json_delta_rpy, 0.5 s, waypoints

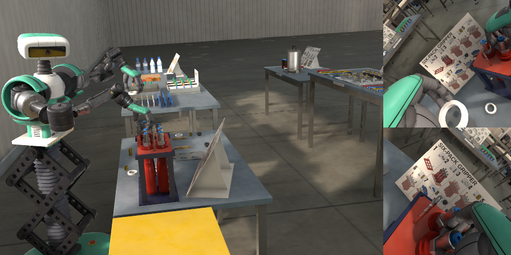R 507 -32 293, 6 1 -100, 96 27 6, 20, tips 15 30 124, 22 65 125, 4 65 125, -12 61 122, -27 63 109. L 399 200 428, 0 0 -100, -97 25 0, 44, tips 16 -17 124, 24 -77 126, 6 -76 125, -10 -43 56, -22 -42 51. Base. Camera 1000 -1754 799, -15 95 -28, 99 14 -5

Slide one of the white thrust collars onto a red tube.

{"right": {"position": {"x": 0.0, "y": -0.1, "z": -28.2}, "grip": 0.05, "thumb": {"thumb_x": 5.0, "thumb_y": 37.2, "thumb_z": -17.0}, "index": {"index_x": -2.1, "index_y": -26.0, "index_z": -11.0}, "middle": {"middle_x": 1.0, "middle_y": -11.5, "middle_z": -5.0}, "ring": {"ring_x": 0.0, "ring_y": -2.0, "ring_z": 0.0}, "little": {"little_x": 0.0, "little_y": -2.0, "little_z": 0.0}}, "left": {"position": {"x": -0.4, "y": 0.0, "z": 0.2}, "grip": 0.31, "thumb": {"thumb_x": 0.1, "thumb_y": -16.0, "thumb_z": -2.9}, "index": {"index_x": -0.6, "index_y": 6.9, "index_z": -0.6}, "middle": {"middle_x": 0.3, "middle_y": 9.0, "middle_z": -2.7}, "ring": {"ring_x": -0.3, "ring_y": 0.5, "ring_z": 0.1}, "little": {"little_x": 0.4, "little_y": 0.0, "little_z": 0.0}}, "base": {"forward": 0.0, "left": -0.1, "turn_left": 0.0}}
